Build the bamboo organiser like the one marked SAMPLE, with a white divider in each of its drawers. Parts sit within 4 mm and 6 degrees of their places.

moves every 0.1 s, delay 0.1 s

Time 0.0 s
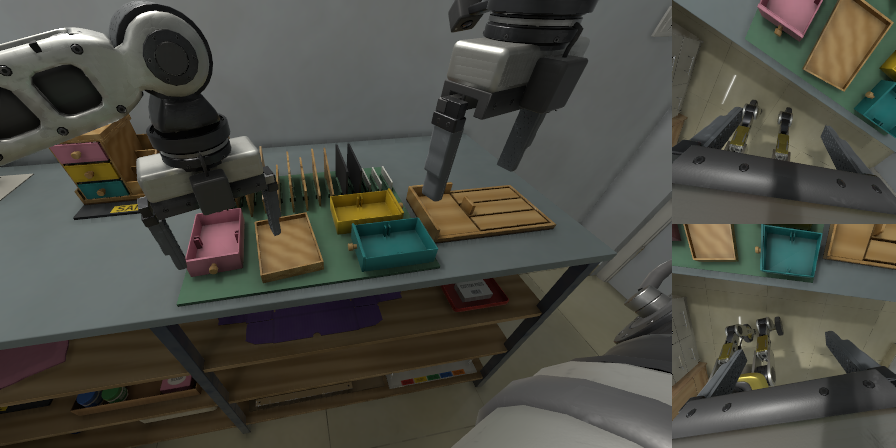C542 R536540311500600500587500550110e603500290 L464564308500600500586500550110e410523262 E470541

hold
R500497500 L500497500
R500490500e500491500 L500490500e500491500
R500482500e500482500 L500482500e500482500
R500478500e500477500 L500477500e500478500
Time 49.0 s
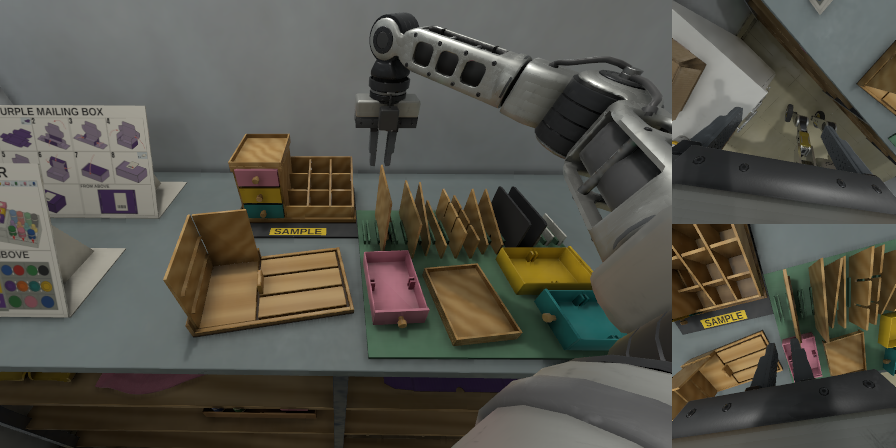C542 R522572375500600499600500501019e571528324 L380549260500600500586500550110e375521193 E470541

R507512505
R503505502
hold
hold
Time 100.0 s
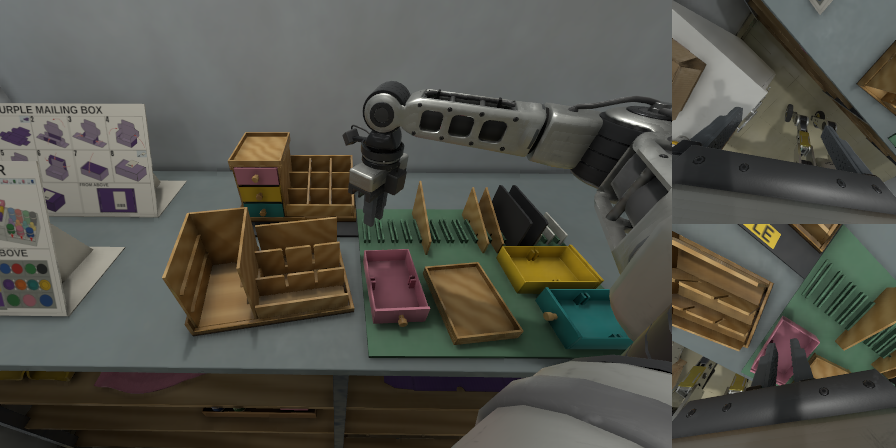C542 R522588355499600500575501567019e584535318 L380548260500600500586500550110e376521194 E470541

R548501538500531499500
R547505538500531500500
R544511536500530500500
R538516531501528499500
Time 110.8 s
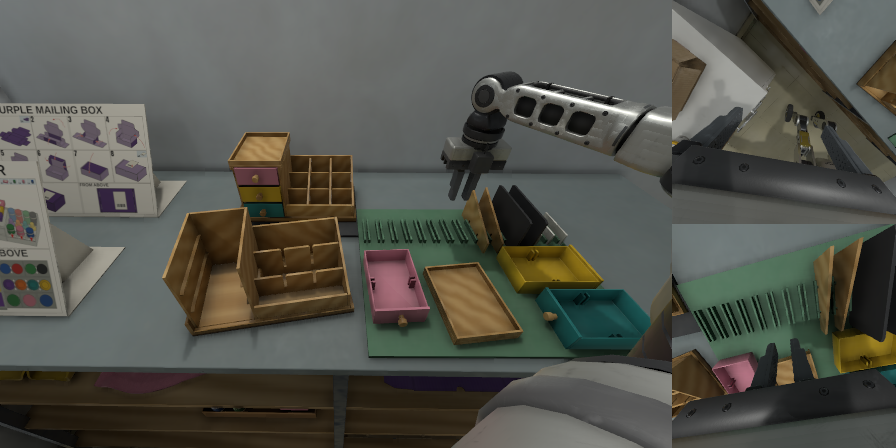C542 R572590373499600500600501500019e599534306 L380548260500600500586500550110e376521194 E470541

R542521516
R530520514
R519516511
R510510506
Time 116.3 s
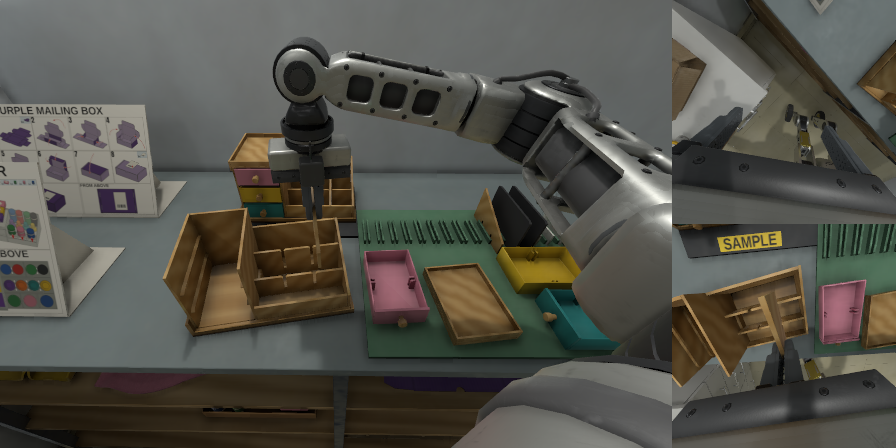C542 R484576334501600500599499516004e554531328 L380548260500600500586500550110e376521193 E470541

R469526499 Le500500500
R478524505
R485520507
R490516507
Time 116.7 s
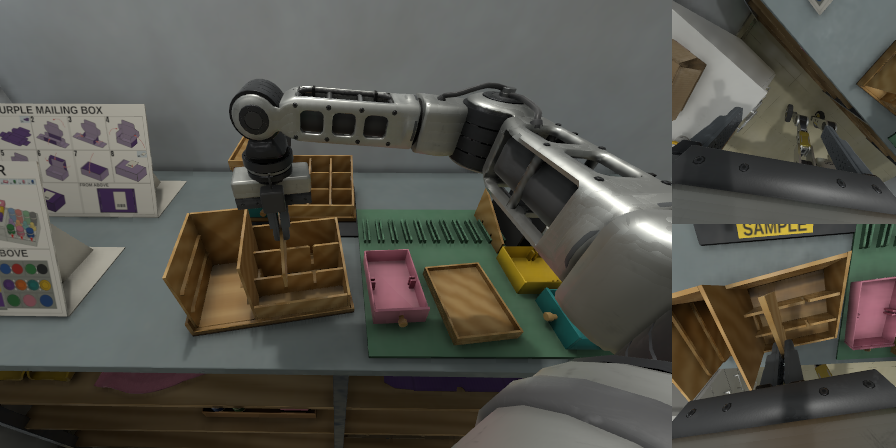C542 R473585334500600500599500517004e546534329 L380548260500600500586500550110e376521194 E470541

R495508505
hold
R501500500
hold
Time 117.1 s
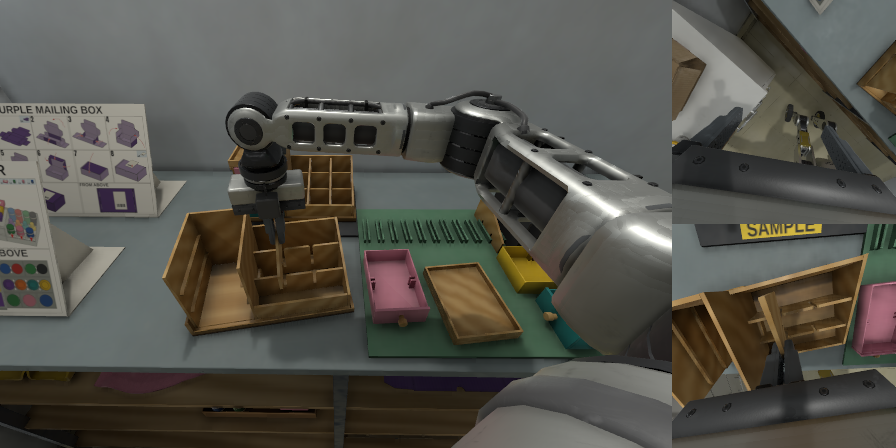C542 R471588336500600500599500517004e543536329 L380548260500600500586500550110e376521194 E470541

hold
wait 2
R500505502
R500510503
R500512503499499500500
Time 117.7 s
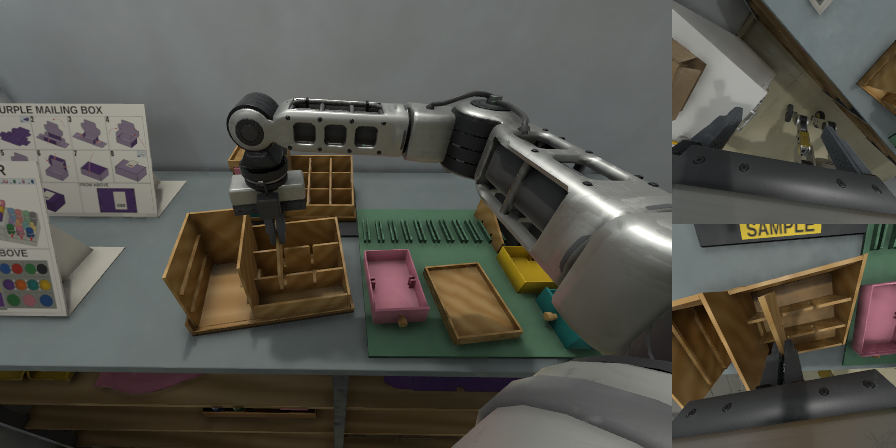C542 R471589336500600500599500517004e543536329 L380548260500600500586500550110e376521194 E470541

R500511503
R500510503
R500511501
R500511500
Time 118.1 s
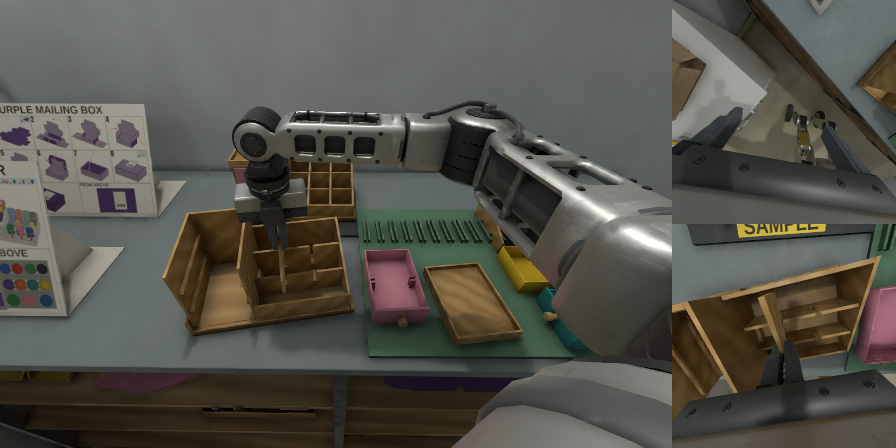C542 R471595337500600499598500518004e543539328 L380548260500600500586500550110e376521194 E470541

R500510501
R500509502
R500509502
R500509502
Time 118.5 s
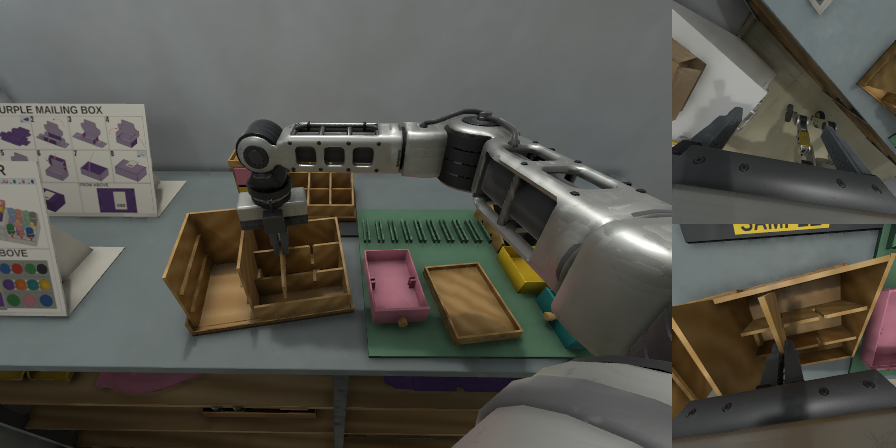C542 R471599338500600499598500518004e543541328 L380548260500600500586500550110e376521194 E470541

R500509501
R500509500
R500509499
R500512499
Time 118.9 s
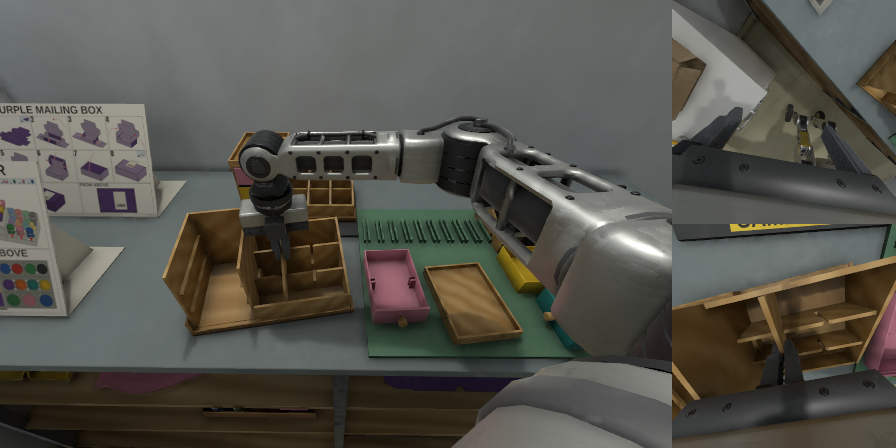C542 R471603338500600499598500518004e542543328 L380548260500600500586500550110e376521194 E470541

R500514500
R500514500
R500513500
R500508500
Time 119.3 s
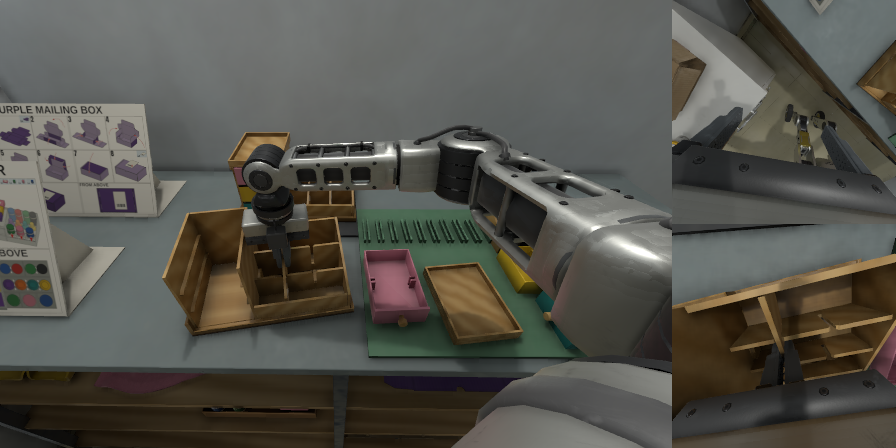C542 R471608338500600499598500518004e542546327 L380548260500600500586500550110e376521193 E470541

hold
hold
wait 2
R500501500500500500512
hold
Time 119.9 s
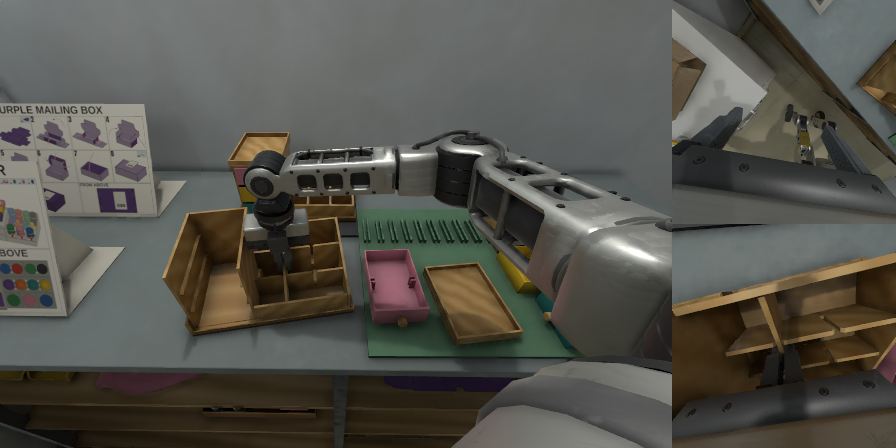C542 R471610338500600499598500518009e542546327 L380548260500600500586500550110e376521194 E470541

hold
hold
R500493499
R500483500
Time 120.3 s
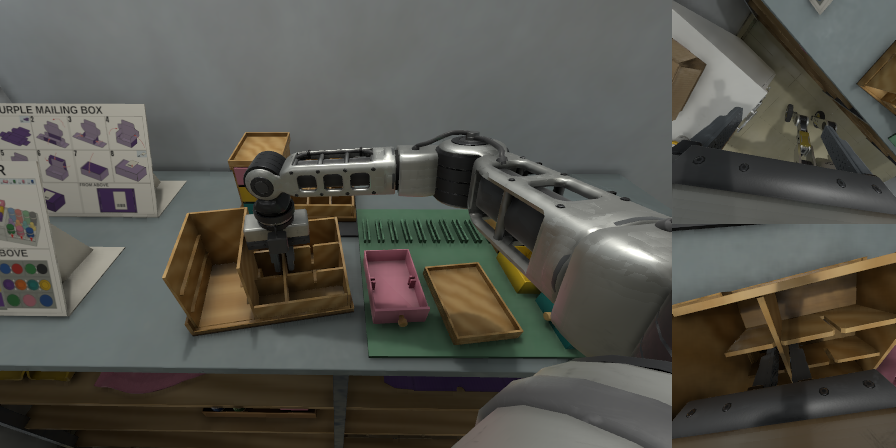C542 R471609338500600499598500518016e542546327 L380548260500600500586500550110e376521193 E470541

R500474501
R501470501
R508472502
R518475505
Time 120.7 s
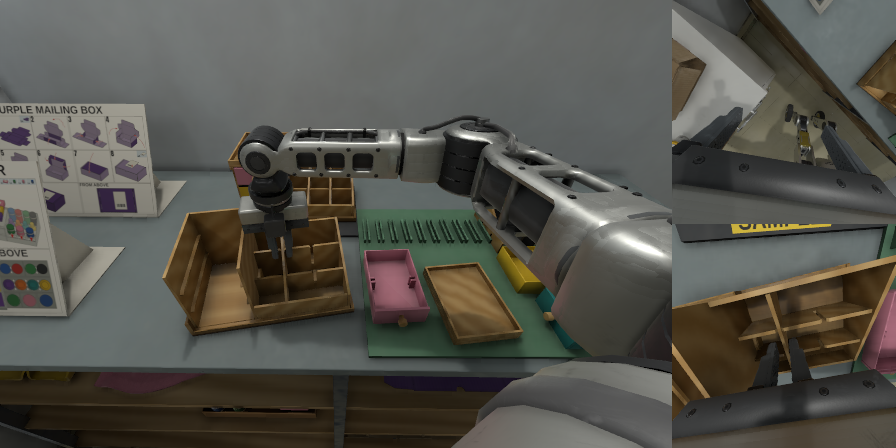C542 R472599338500600499598500518016e543542328 L380548260500600500586500550110e376521194 E470541

R532478509e530487500
R545478514e540485498
R554480517500500500503
R559486519
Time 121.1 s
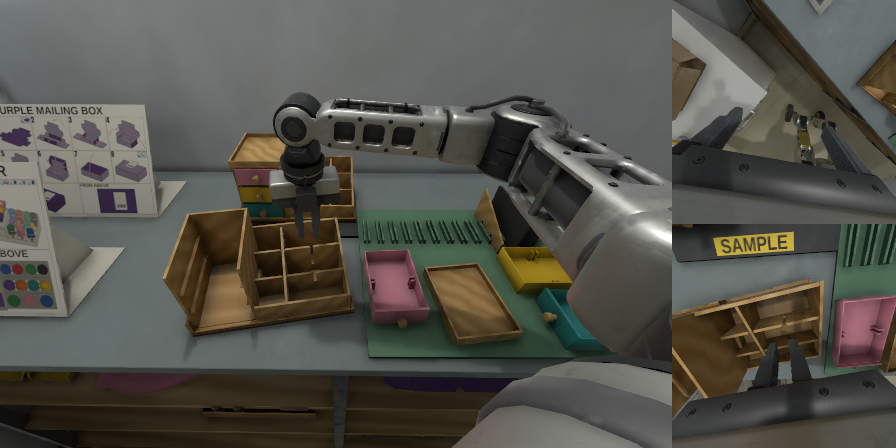C542 R488589343500600500598501518016e555537328 L380548260500600500586500550110e376521193 E470541

R561492520
R562497521500500499500
R562499522500501499500
R561501521500502499500
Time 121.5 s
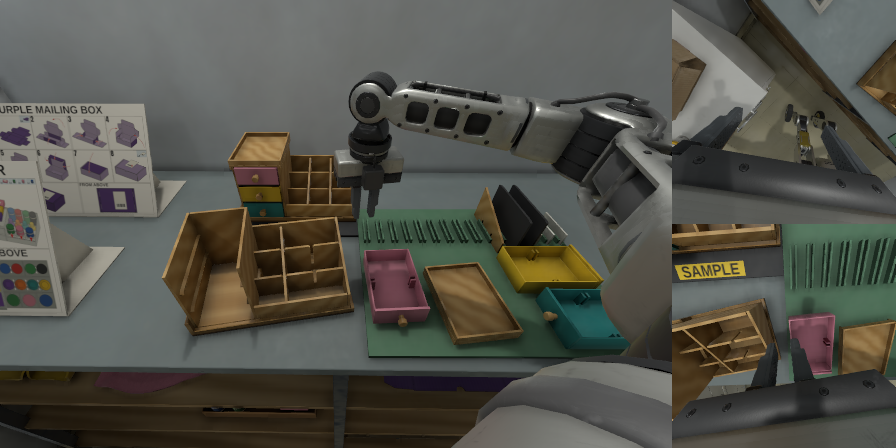C542 R518585353500600500599500517019e581534320 L380548260500600500586500550110e376521194 E470541

R561501521500504499500
R562500522500505500500e528495480
R562500521500506500500e524494481
R561500521500506500500e520495483
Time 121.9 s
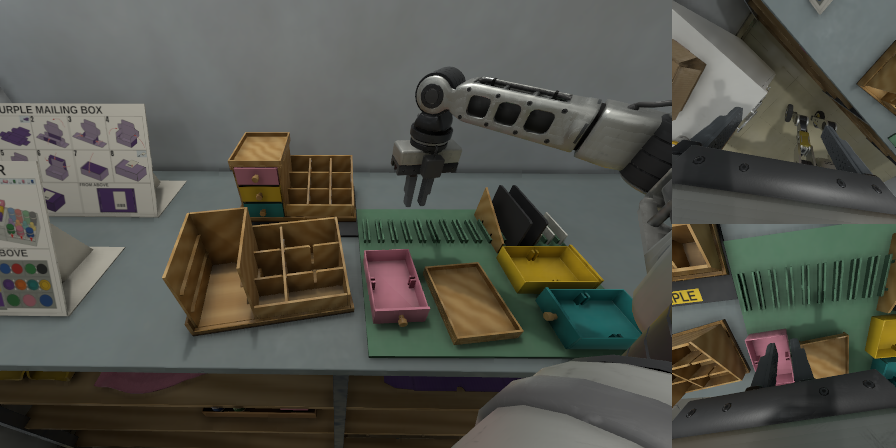C542 R542586362500600499599501511019e592534313 L380548260500600500586500550110e376521193 E470541

R561502520500506499500
R562504520501506499500
R562508520501504499500
R560514519500503500500
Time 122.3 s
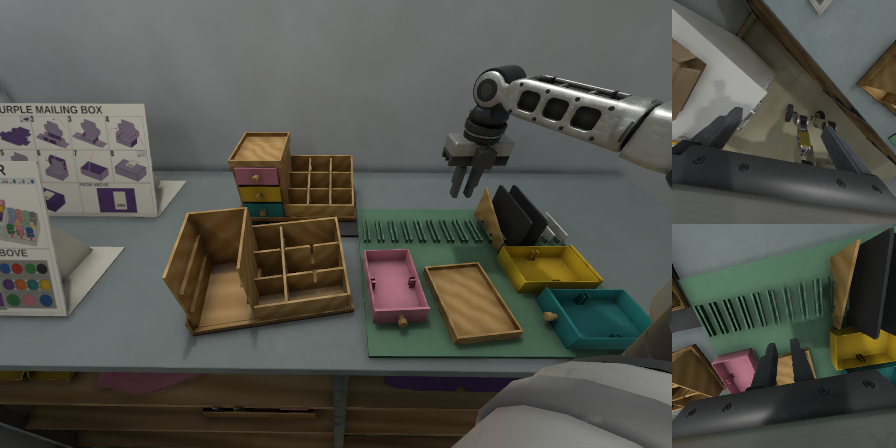C542 R569587371500600500600500502019e599532306 L380548260500600500586500550110e376521193 E470541

R554519517
R545523514
R533522511
R521518508
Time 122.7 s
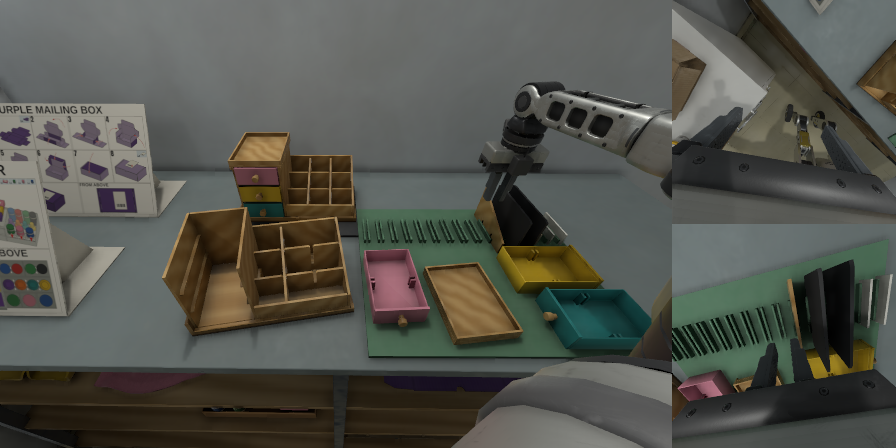C542 R593596378499600499600501500019e598534307 L380548260500600500586500550110e375521193 E470541

R511511504
hold
R500501501
hold
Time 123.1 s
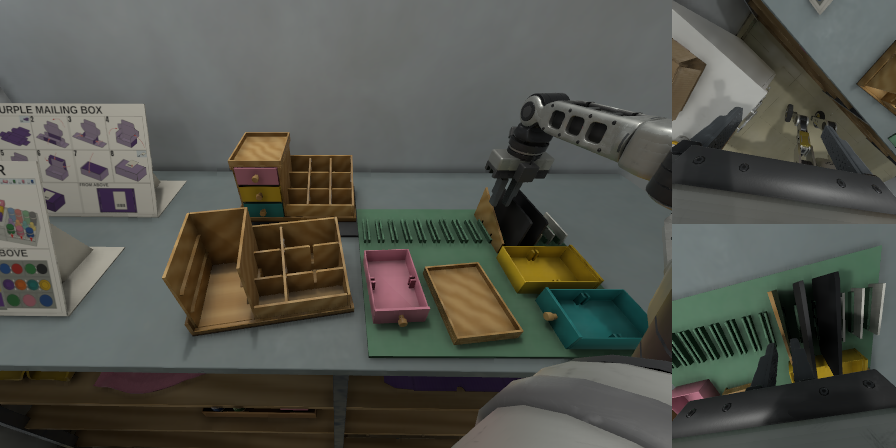C542 R596599379500600500600500500019e597535308 L380548260500600500586500550110e376521194 E470541

R499500500
hold
hold
hold
R500508500
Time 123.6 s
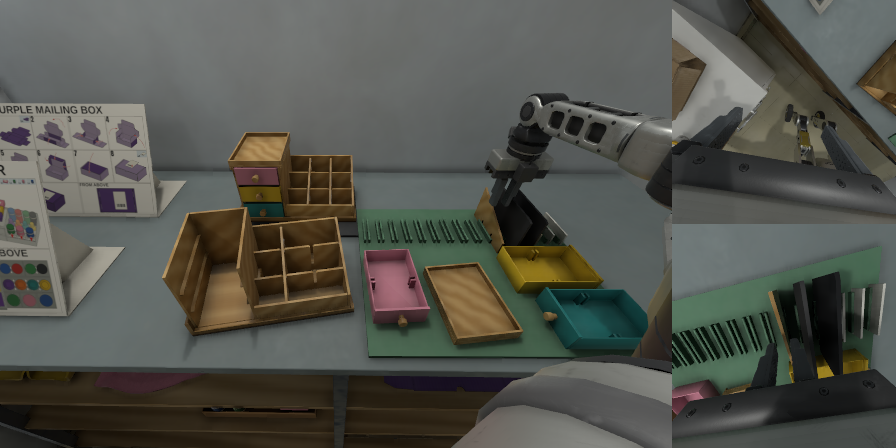C542 R596599379500600500600500501019e597535308 L380548260500600500586500550110e376521194 E470541

R500517500500500499500
R500522500
R500522501
R501519500
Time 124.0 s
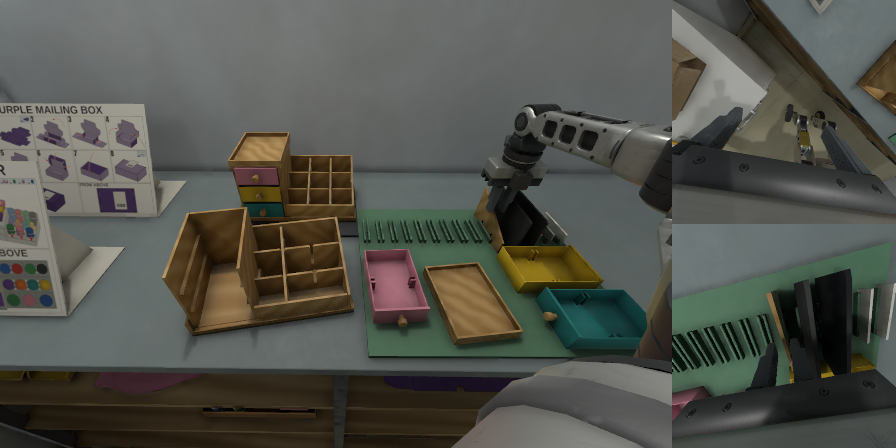C542 R596605379501600500600499501019e596537309 L380548260500600500586500550110e376521193 E470541

R500515500
R500509500
hold
hold
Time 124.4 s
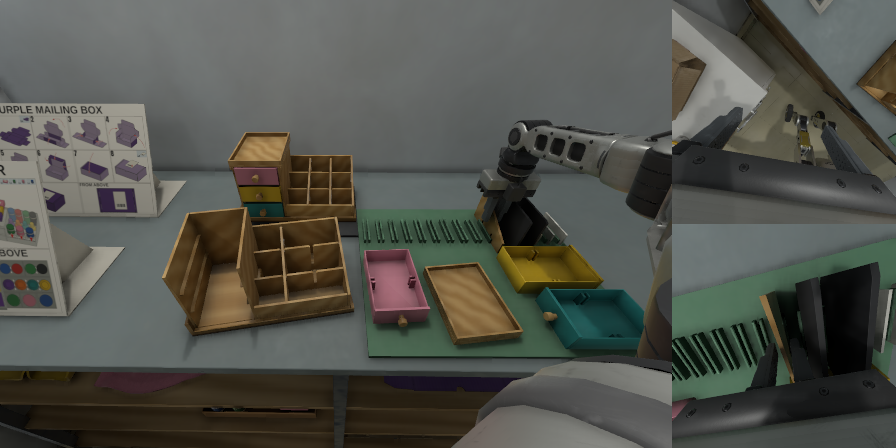C542 R596612380501600500600499501019e594539310 L380548260500600500586500550110e376521193 E470541

R500499500501500500481
hold
hold
hold
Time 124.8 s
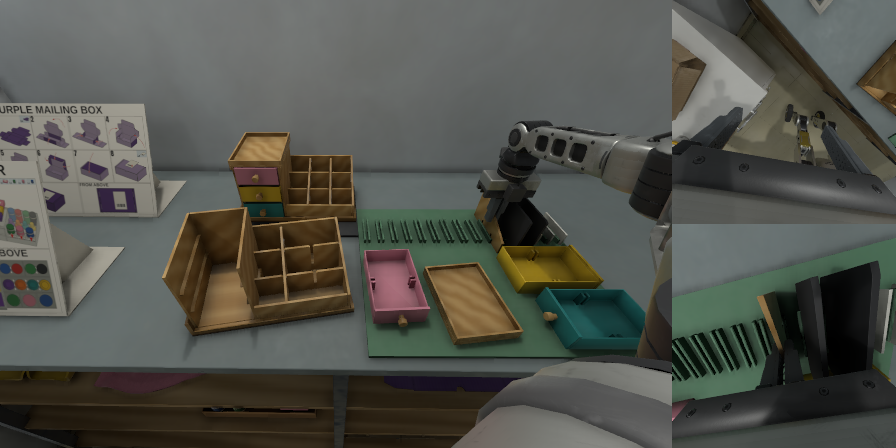C542 R596612380501600501600499500004e595539309 L380548260500600500586500550110e376521194 E470541

R500499500
R500492500
R500483500
R500474500
